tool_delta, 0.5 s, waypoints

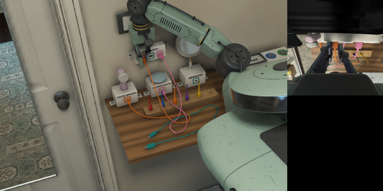R -74 823 1239, -4 99 13, 95 -1 32, 16. Base. Camera 1012, -6 63 78, 100 9 0

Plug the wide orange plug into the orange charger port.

R500500501501502500484 B501500500
